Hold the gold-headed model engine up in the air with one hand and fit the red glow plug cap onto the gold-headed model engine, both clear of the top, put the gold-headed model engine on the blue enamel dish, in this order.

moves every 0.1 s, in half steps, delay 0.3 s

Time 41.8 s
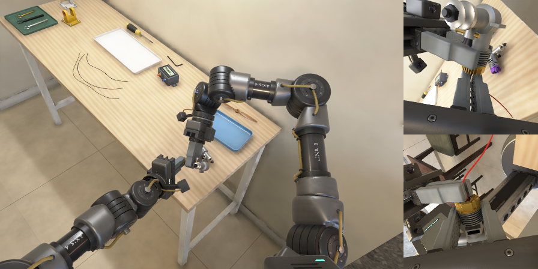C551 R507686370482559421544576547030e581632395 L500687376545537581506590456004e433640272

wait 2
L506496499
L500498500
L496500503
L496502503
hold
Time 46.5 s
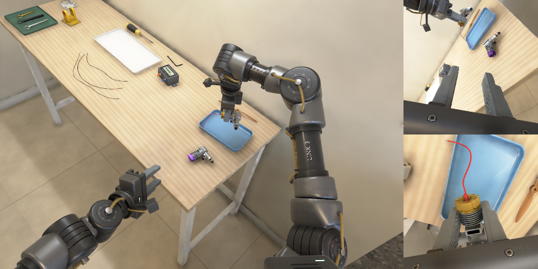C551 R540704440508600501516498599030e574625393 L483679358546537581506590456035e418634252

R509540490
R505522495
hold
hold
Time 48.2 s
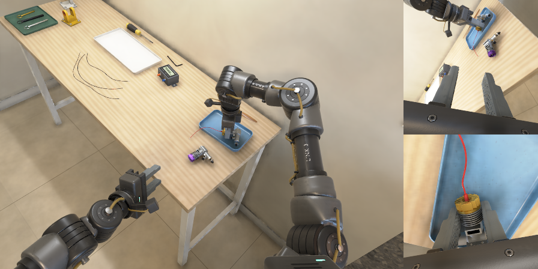C551 R544726437509600499515500599030e578637397 L484679358546537581506590456035e418634252

R500506500
R500498500
hold
hold
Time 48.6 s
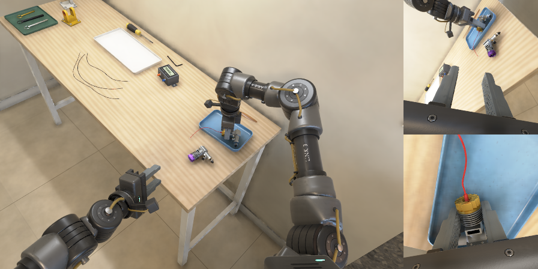C551 R544728438510600499515500599030e578638397 L483679358546537581506590456035e418634252

hold
hold
hold
R500500498500500500516
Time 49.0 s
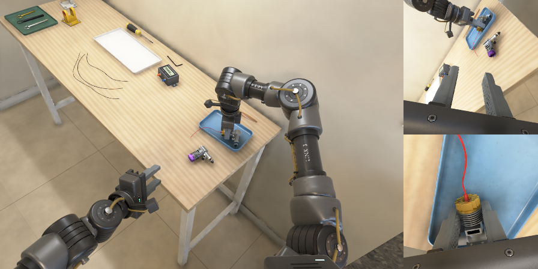C551 R544728438509600499515500599030e578638397 L483679358546537581506590456035e418634252

hold
hold
hold
R500494500
R500484500
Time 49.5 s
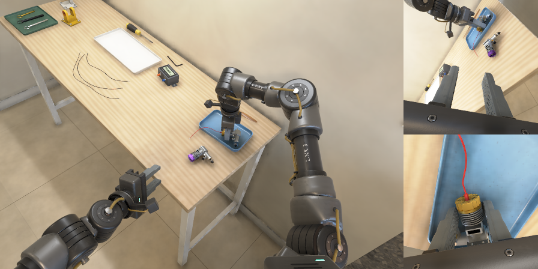C551 R544728437509600499515500599044e578638397 L483679358546537581506590456035e418634252

R498466500
R498446498
R499426494
R500408490
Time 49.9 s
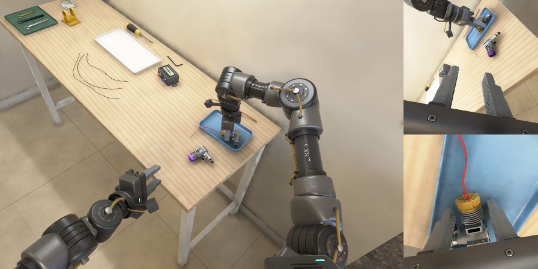C551 R544727438509600499515500599046e578637397 L483679358546537581506590456035e418634252

R504404487
R504410489
R506428489
R503450491
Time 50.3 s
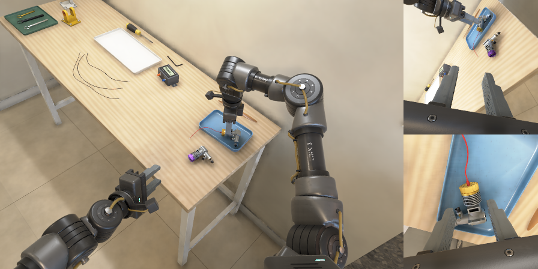C551 R544714437509600499515499599046e579631395 L483679358546537581506590456035e418634252

R501470494
hold
hold
hold
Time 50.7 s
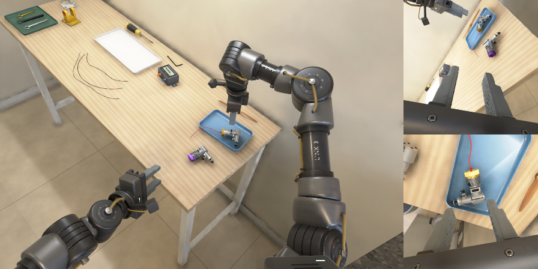C551 R545699435509600499515499599046e580622392 L484679358546537581506590456035e418634252

hold
hold
hold
hold
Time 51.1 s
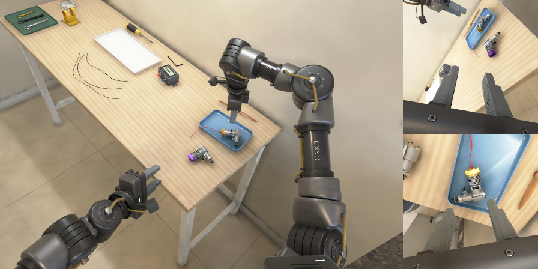C551 R545698435509600499515500599046e580621391 L483679358546537581506590456035e418634252

hold
hold
hold
hold
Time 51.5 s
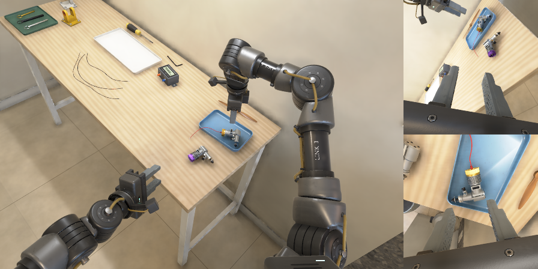C551 R545698435509600499515500599046e580621391 L483679358546537581506590456035e418634252

hold
hold
hold
hold
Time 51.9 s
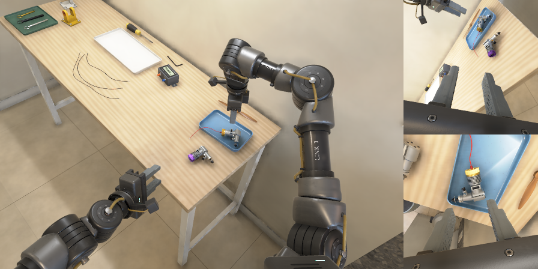C551 R545698435509600499515500599046e580621391 L483679358546537581506590456035e418634252

done
